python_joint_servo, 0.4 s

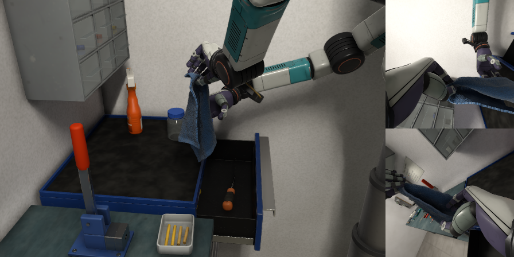R joints 42 -5 -63 47 123 -52 -7, 406 281 338, -73 67 -12, 68 72 -14, 35, tips 15 23 122, 21 73 123, 4 73 123, -12 73 120, -28 75 107. L joints 14 110 -61 133 -85 -34 122, 385 343 473, 76 8 -64, -45 79 -43, 0, tips 16 -39 122, 19 -54 121, 5 -51 124, -13 -48 119, -28 -50 106. Torso joints 647. Camera -232 933 765, 66 -60 -45, -68 -73 -2
right.servo_j([0.730, -0.095, -1.099, 0.821, 2.147, -0.900, -0.128])
right.gripper.move(0.035)
right.move_thumb(0.015, 0.023, 0.122)
right.move_index(0.021, 0.073, 0.123)
right.move_middle(0.004, 0.073, 0.123)
right.move_ring(-0.012, 0.073, 0.120)
right.move_little(-0.028, 0.075, 0.107)
left.servo_j([0.237, 1.913, -1.058, 2.323, -1.487, -0.585, 2.127])
left.gripper.move(0.000)
left.move_thumb(0.016, -0.039, 0.122)
left.move_index(0.019, -0.054, 0.121)
left.move_middle(0.005, -0.051, 0.124)
left.move_ring(-0.013, -0.048, 0.119)
left.move_little(-0.028, -0.050, 0.106)
torso.move(0.647)

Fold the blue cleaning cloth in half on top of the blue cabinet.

right.servo_j([0.748, -0.097, -1.233, 0.854, 2.270, -0.801, -0.159])
right.gripper.move(0.037)
right.move_thumb(0.015, 0.022, 0.122)
right.move_middle(0.004, 0.074, 0.123)
right.move_little(-0.028, 0.076, 0.108)
left.servo_j([0.237, 1.914, -1.059, 2.323, -1.488, -0.586, 2.127])
left.move_thumb(0.019, -0.069, 0.106)
left.move_index(0.020, -0.036, 0.113)
left.move_middle(0.005, -0.041, 0.119)
